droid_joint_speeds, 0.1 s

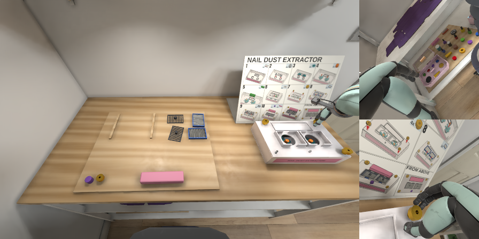R joints 60 90 -64 82 81 -67 88, 543 -583 879, -1 0 -100, 66 -75 -1, 33, tips 12 17 104, 20 62 105, 6 62 105. L joints -37 25 -17 81 39 9 -22, 70 331 469, 0 0 -100, -100 0 0, 81, tips 13 10 103, 18 -89 104, 3 -89 105. Torso joints 194. Base. Head 0 38. Camera 173 -1 1311, 66 0 -75, 0 -100 0

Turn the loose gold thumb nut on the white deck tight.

[-0.38, 0.13, 0.23, -0.35, 1.31, 1.24, -3.36, 0.59, 0.000, 0.000, 0.000, 0.000, 0.000, 0.000, 0.000, 0.000, 0.000, 0.01, 0.00, 0.00, -0.01, 0.00, -0.01, 0.00, 0.00, 0.000, 0.000, 0.000, 0.000, 0.000, 0.000, 0.000, 0.000, 0.000, 0.000, 0.000, 0.000, 0.00, 0.00, 0.00]
